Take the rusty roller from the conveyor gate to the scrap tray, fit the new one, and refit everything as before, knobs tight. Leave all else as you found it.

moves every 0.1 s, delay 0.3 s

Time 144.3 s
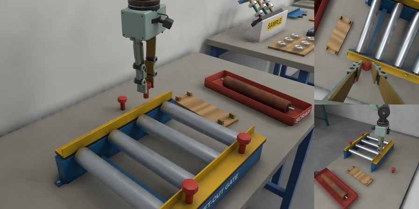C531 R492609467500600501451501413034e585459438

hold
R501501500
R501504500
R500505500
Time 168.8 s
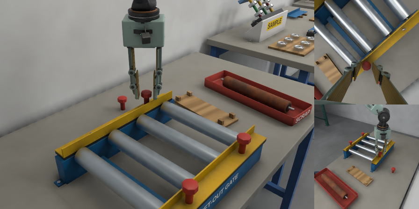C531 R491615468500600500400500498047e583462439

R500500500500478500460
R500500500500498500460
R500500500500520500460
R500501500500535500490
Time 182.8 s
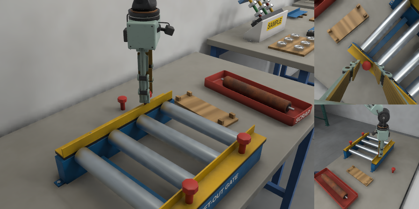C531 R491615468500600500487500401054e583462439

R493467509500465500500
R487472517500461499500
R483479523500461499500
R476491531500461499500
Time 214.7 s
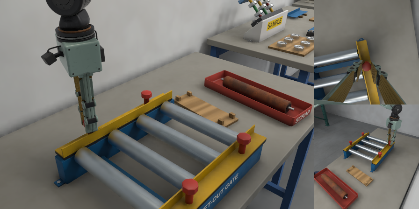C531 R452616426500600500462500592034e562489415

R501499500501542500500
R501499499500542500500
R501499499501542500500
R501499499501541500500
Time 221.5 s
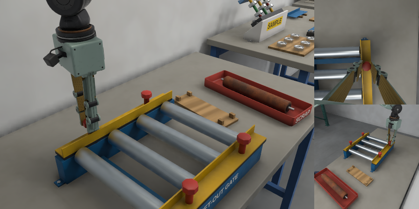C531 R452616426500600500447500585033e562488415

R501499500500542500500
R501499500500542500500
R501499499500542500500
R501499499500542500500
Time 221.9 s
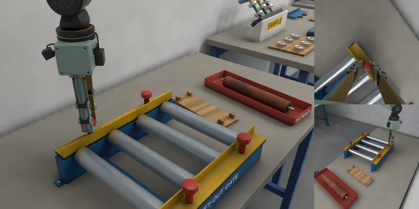C531 R452616426500600500506500600033e562488415

R501499499500542500500
R501499499500541500500
R501499499500541500500
R501499499500542499500
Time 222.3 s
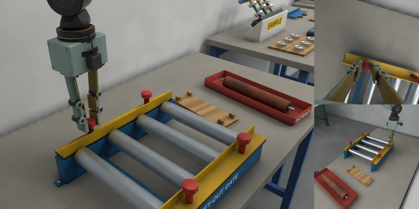C531 R452616426500600500564500577034e562488415

R501499499500542500500
R501499499500542500500
R500499499500542499500
R500499499500542500500
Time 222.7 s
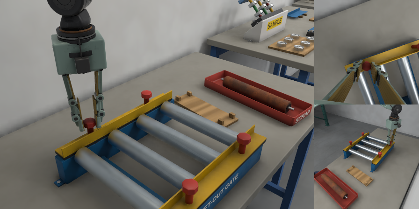C531 R453616426500600500597500526034e562488415

R500499499500542500500
R500499499500542500500
R500499499500542500500
R500499499500542500500
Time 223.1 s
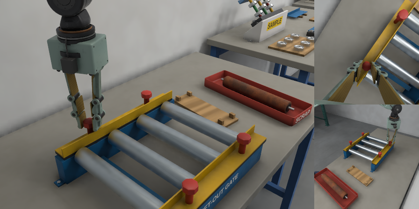C531 R453616426500600500594500465034e562488415

R500499499500542500500
R500499499500533500500
R500499499500518500500
hold
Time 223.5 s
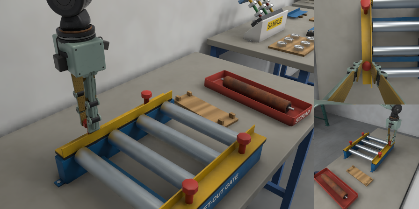C531 R453616426500600500556500417034e562488415

hold
R500499499499508500500
R500499500500514500500
R500499500500516500500
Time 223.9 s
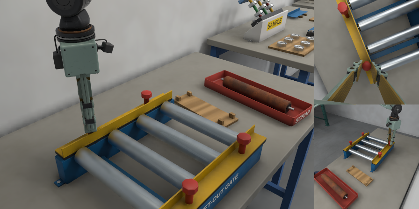C531 R453616426500600501529500404034e562488415

R500499499500514500520
R500499499500509500500
R501499499500505500500
hold
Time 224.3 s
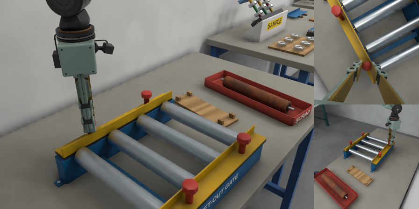C531 R453616426500600500517500401034e562489415

R500500501
R500501501500501500500
hold
R500500500
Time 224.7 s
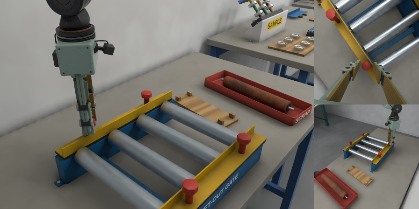C531 R453615426500600500509500400054e562488415

hold
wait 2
R500492500500491500500
R500483500500481500500
R501473499500471500500
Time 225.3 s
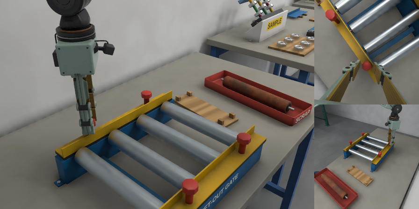C531 R453616426500600500508500400054e562488415

R502470498500463500500
R507472493500459500500
R513479488500458500500
R520490481500458499500
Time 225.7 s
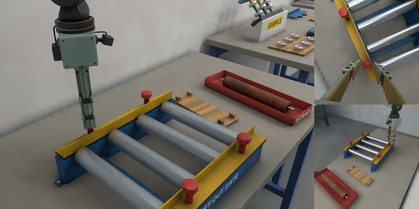C531 R453609426500600500533500405054e564485415

R525495477500458499500
R527498475500458499500
R528499475500458499500
R528500474500458498500
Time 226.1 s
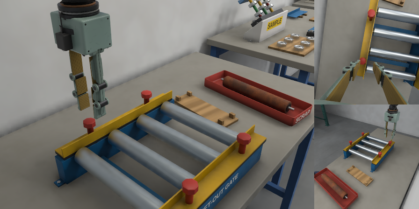C531 R458601421499600500581501442054e569475412

R528499474500458498500
R528500474500458498500
R528499475499458499500
R528499475499459499500
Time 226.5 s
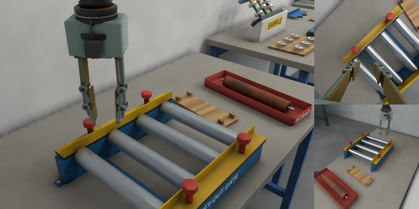C531 R470600410499600501600501500054e576463406

R528499474500459498500
R527500473500458498500
R527500475500458498500
R528499475499458499500
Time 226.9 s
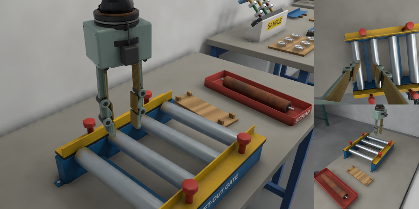C531 R482600400499600500581501559054e583454400

R528500474499458499500
R528500474500458498500
R528500474500458498500
R528499475500458499500
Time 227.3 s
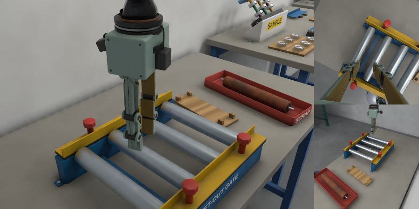C531 R493600388499600501532500595054e590447393

R527499475500459499500
R527501475500459498500
R525503476499458498500
R522509481499458498500
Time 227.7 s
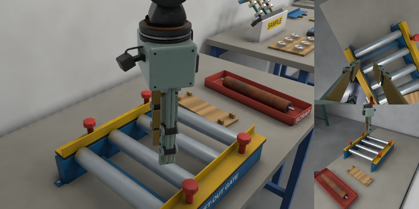C531 R505600377499600501470499595054e597441387

R516516486499459499500
R508525492500460499500
R503530497500462499500
R500527499499469499500
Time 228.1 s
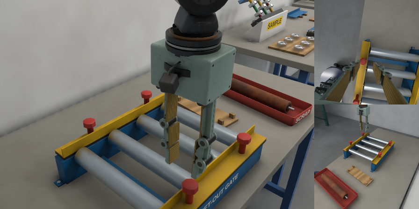C531 R516602368499600501420499560054e601437382

R500518500499479500460
R501508500499489500460
R500503500500497500460
R500500500500500500460
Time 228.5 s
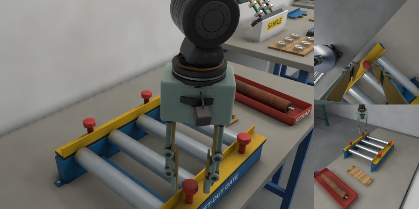C531 R518613365500600501400500510054e597442379

R501499500500501500465
hold
hold
hold
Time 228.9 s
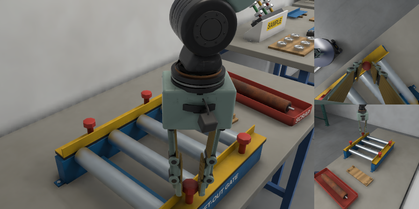C531 R518615365500600500400500500034e595443379

R501499500500517500500
R501499500500534500500
R501499500500542500500
R501499500500543500500
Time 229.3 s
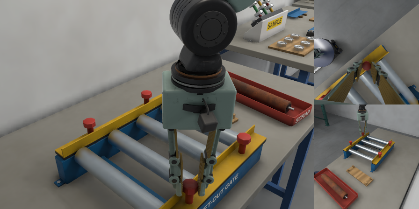C531 R518615365500600500400500503034e595443379

R501499500500543500500
R501499500500542500500
R501499500500542500500
R501499500500542500500
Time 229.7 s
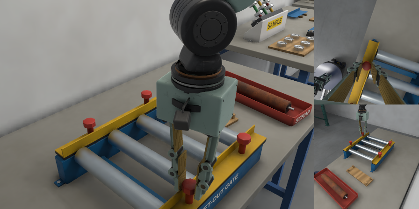C531 R518615365500600500419500559034e595443380

R501499500500543500500
R501499500500543500500
R501499500500543500500
R501499500500542500500
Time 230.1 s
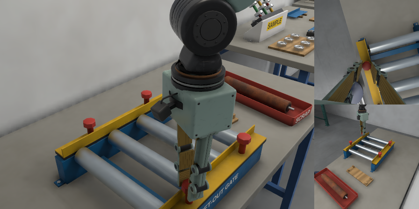C531 R518615365500600500467500595034e595443380

R501499500500542500500
R501499500500543500500
R501499500500543500500
R501499500500542500500
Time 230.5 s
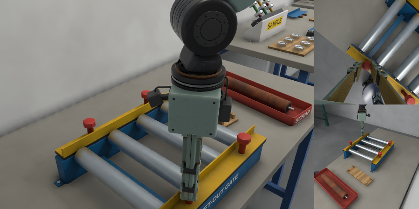C531 R518615365500600500528500596034e595443380

R501499500500542500500
R501499500500542500500
R501499500500542500500
R501499500500542500500
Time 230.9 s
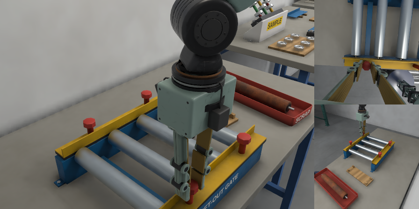C531 R518615365500600500578500562034e595443380

R501499500500543500500
R501499500500543500500
R501499500500542500500
R501499500500542500500
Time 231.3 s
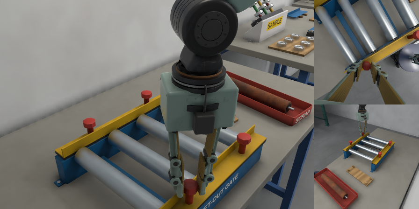C531 R518615365500600500600500505034e595443379

R501499500500542500500
R501499500500542500500
R501499500500540500500
R500500500500492500500
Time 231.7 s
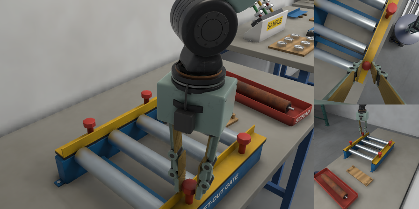C531 R518615365500600500585500447034e595443379

hold
hold
hold
hold
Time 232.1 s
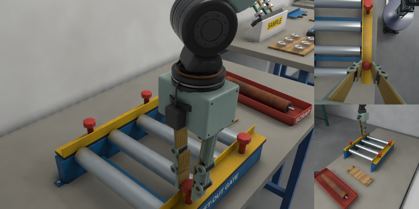C531 R518615365500600500570500429034e595443379

R500500500500511500500
R500500500500524500500
R500500500500528500500
R500500500500524500520
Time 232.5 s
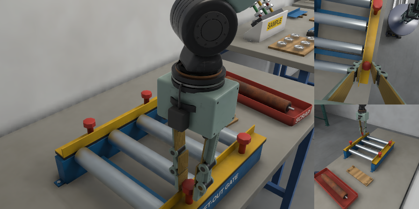C531 R518615365500600500575500434034e595443379

R500500500500515500500
R500500500500507500500
hold
hold
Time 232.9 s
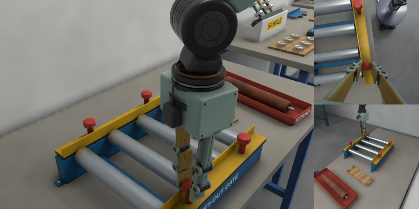C531 R518615365500600500549500413041e595443379

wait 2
R500493500500491500500
R500486500500481500500
R500478500500471500500
R501476501500463500500
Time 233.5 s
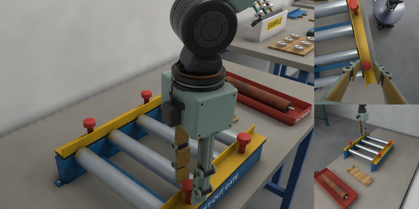C531 R518615365500600500546500411054e595443379

R504477504500460500500
R508482509500460499500
R512491514500461499500
R516496517500461499500
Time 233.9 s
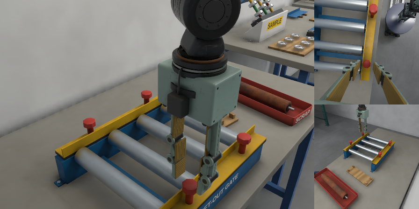C531 R518608365500600500577500436054e600439380

R519499519500462500500
R518500520501462500500
R519499520501462499500
R518500520501462499500
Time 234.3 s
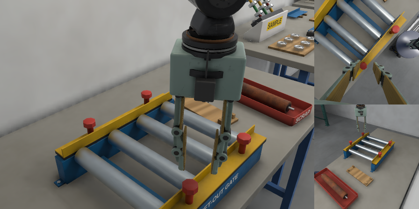C531 R523602371500600500599500489054e605434384

R519500521500462499500
R519499520500462499500
R518500520501462499500
R519501520501462499500
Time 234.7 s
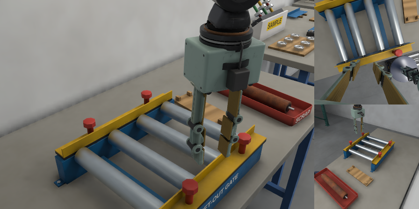C531 R531603379499600500590501544054e609430388

R519500520501462499500
R518499521501462499500
R519500520501462499500
R519500520501462499500
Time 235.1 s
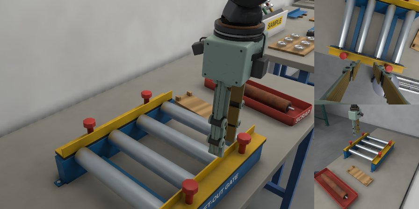C531 R539603388499600499552501585054e613426393

R519500520501462500500
R518500520501462499500
R518500519501462499500
R516504518501461499500
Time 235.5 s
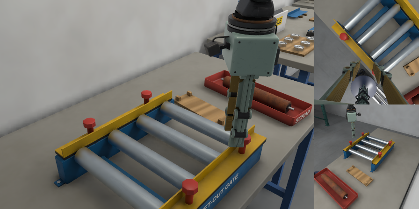C531 R547602396499600500498500600054e617423398

R513509514501461499500
R509516510501461499500
R504522504501461500500
R501524501501463500500
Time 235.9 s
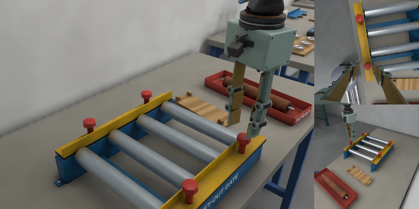C531 R554603404499600500444500583054e621421403

R500520500500471500500
R500513500500482500460
R501506500500492500460
R500502500500498500460
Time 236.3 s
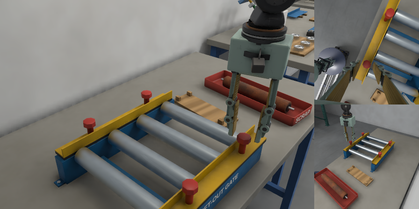C531 R557611407500600500408500539054e615424404

R500499500500500500460
R500499500500500500463
hold
hold
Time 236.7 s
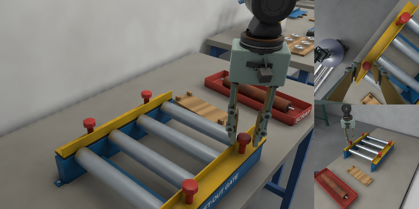C531 R557615407500600500403500523037e612427405

hold
R501499500500517500500
R501499500500535500500
R501499500500542500500
R501499500500542500500
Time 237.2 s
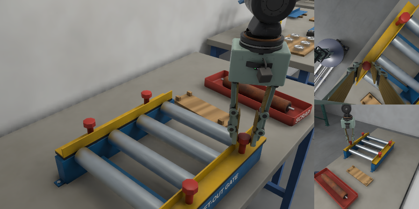C531 R557615407500600500403500523034e613427405

R501499500500542500500
R501499500500542500500
R501499500500543500500
R501499500500543500500
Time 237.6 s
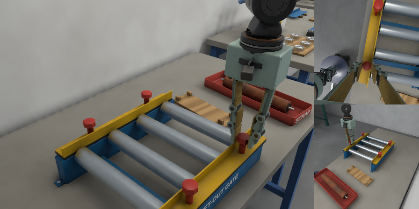C531 R557615407500600500429500570034e613427405

R501499500500542499500
R501499500500542499500
R501499500500542500500
R501499500500543500500
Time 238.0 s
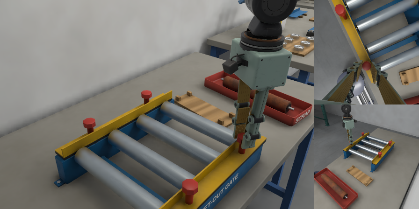C531 R557615407500600500483500599034e613427405

R501499500500543500500
R501499500500542500500
R501499500500542500500
R501499500500542500500
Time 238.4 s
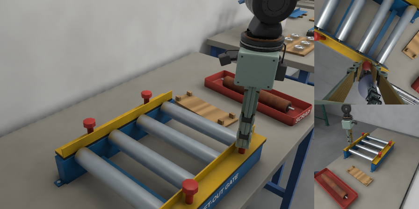C531 R557615407500600500543500590034e613427405

R501499500500542500500
R500499500500542500500
R500499500499543500500
R500499500499542500500
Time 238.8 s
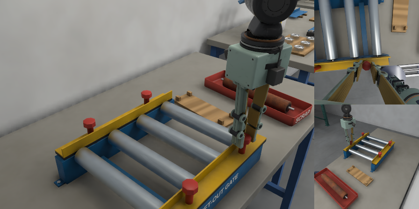C531 R557615407500600500587500549034e613427404

R500499500500542500500
R500499500500542500500
R500499500500542500500
R500499500500541500500
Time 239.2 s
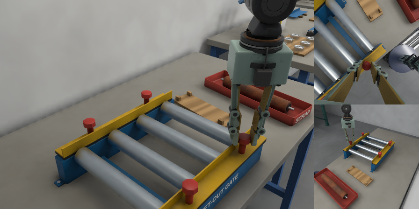C531 R557615407500600500599500489034e612427405

R500499500500541500500
R500499500500542500500
R500499500500539500500
R500500500500500500500
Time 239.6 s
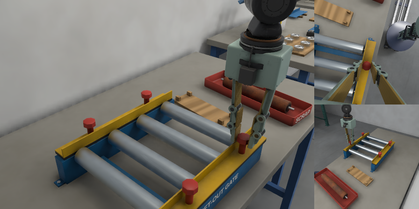C531 R557615407500600500575500434034e612427405

hold
hold
hold
hold
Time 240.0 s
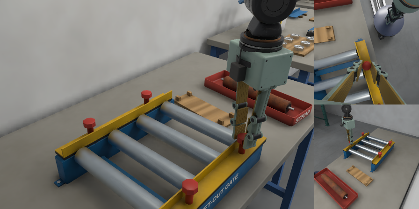C531 R557615407500600500545500411034e612427405

R500500500500500500500
R500500500500511500500
R500500500500523500500
R500500500500527500500
R500500500500523500520
R500500500500516500500
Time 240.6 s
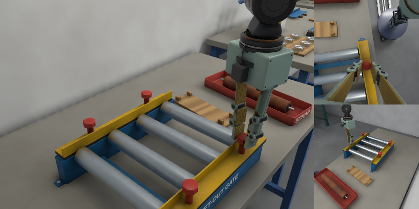C531 R557615407500600500547500412034e612427405

hold
hold
hold
hold
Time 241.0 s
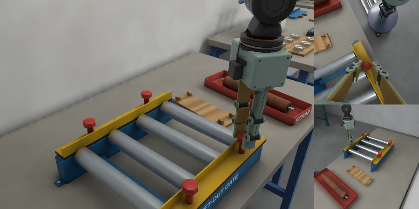C531 R557615407500600500519500402045e612427405

hold
R500488500
R500474500500500500518
R501457500
R500449500500500500540
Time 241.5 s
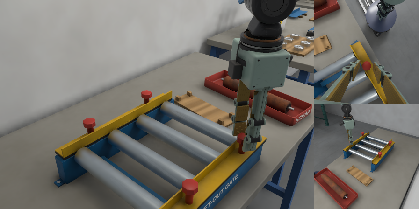C531 R557615407500600500517500401054e612427405

R500444500500500499540
R500447500500500499540
R499459500500500499535
R500472500
